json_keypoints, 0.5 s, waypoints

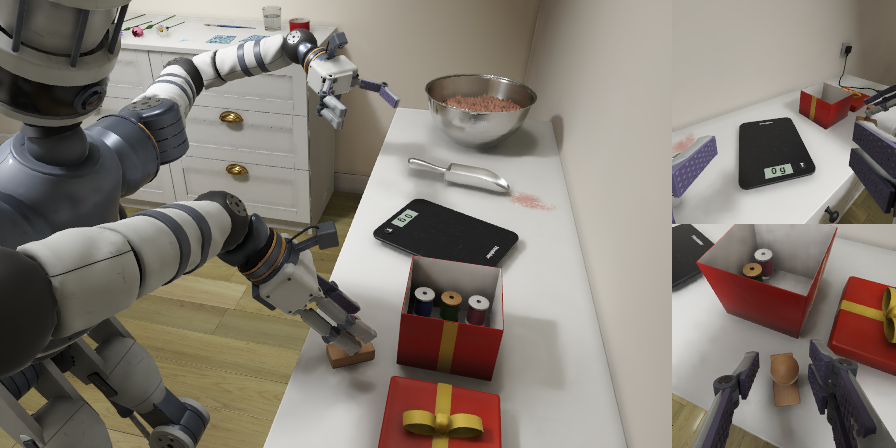R 455 20 70, 60 30 -74, 45 -89 0, 50. L 371 414 201, 79 -54 -29, -56 -83 2, 120. Camera 595 -480 569, -26 79 -55, 95 31 0
{"right": {"points": [383.2, -16.3, 159.4, 439.2, 50.8, 70.1, 470.5, -11.5, 70.2]}, "left": {"points": [276.7, 478.8, 235.7, 332.3, 356.0, 202.3, 410.6, 472.0, 199.4]}}

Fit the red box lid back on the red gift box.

{"right": {"points": [401.9, -31.9, 208.3, 464.2, 33.1, 121.6, 492.2, -30.8, 121.9]}}
